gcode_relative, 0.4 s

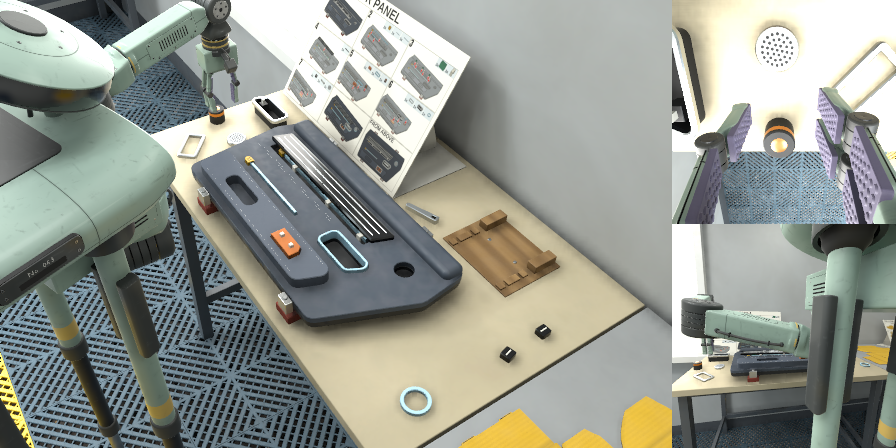R 736 311 929, -1 -1 -100, -95 33 1, 52. Base. Camera -243 -817 1903, 57 45 -69, 62 -79 0

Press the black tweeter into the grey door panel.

G91 G1 X18.9 Y53.3 Z-30.6
